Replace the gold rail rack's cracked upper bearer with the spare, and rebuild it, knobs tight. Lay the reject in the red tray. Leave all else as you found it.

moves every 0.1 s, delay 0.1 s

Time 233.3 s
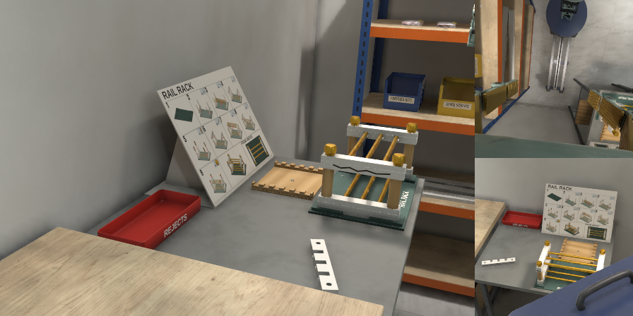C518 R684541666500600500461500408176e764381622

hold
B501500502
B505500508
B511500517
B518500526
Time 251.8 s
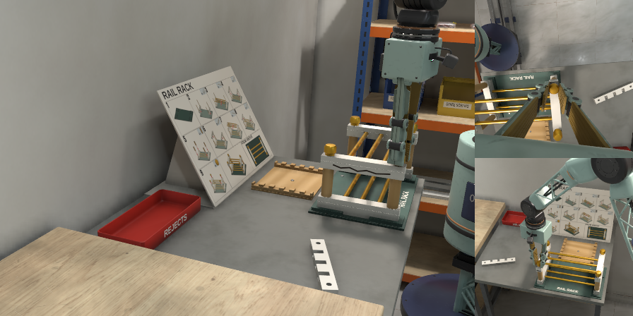C518 R591584522500600500456500410026e655420581

R500500500500458500500
R500500500500458500500
R500500500500458500500
R500500500500458500500
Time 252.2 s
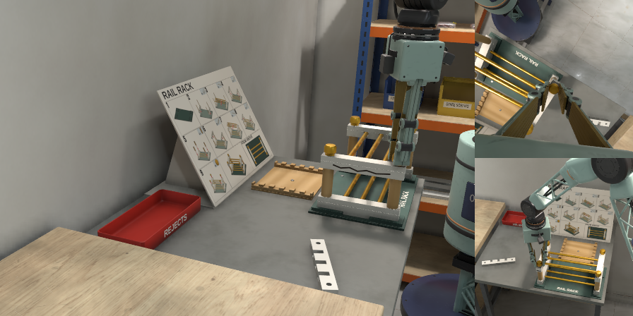C518 R591584522500600500516500401026e655420581

R500500500500458500500
R500500500500458500500
R500500500500458500500
R500500500500458500500
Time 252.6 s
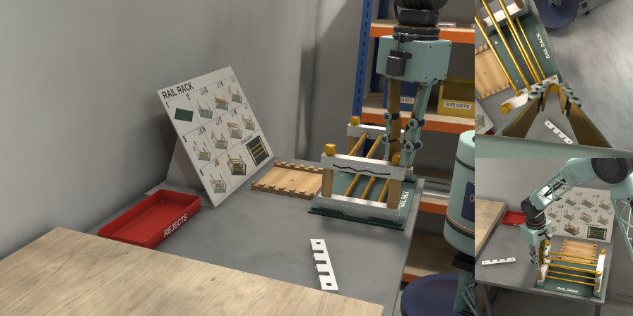C518 R591584522500600500564500424026e655420581

R500500500500458500500
R500500500500458500500
R500500500500458500500
R500500500500458500500
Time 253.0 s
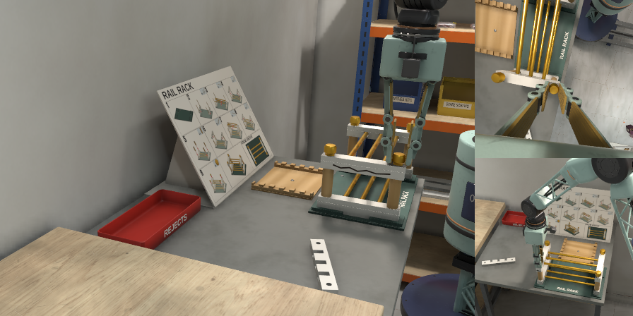C518 R591584522500600500598500483026e655420582

R500500500500458500500
R500500500501458500500
R500500500501458500500
R500500500500458500500
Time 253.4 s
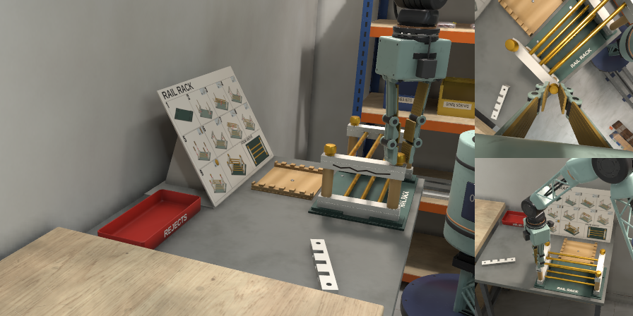C518 R591584522500600500590500543026e655420581

R500500500500458500500
R500500500500458500500
R500500500501458500500
R500500500500458500500
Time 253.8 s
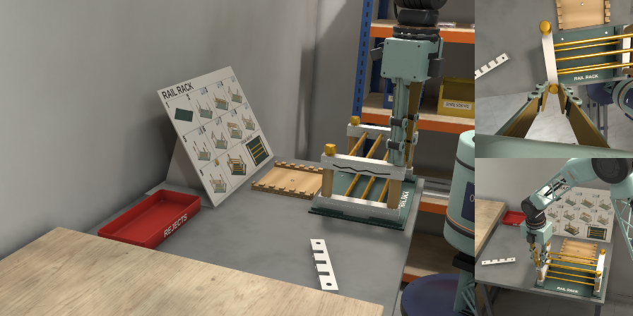C518 R591584522500600500556500583026e655420582

R500500500500458500500
R500500500500458500500
R500500500500463500510
R500500500500478500500
